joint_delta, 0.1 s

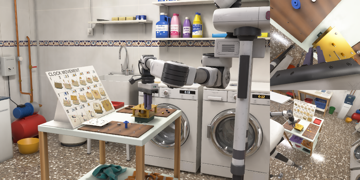R joints -78 96 80 137 79 92 65, 560 49 81, 0 0 -100, 83 -56 0, 14. Torso joints 624. Base. Camera 53 1456 403, 37 -91 -16, -93 -38 0

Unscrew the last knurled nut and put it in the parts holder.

R495530511501489470193486 B500500500
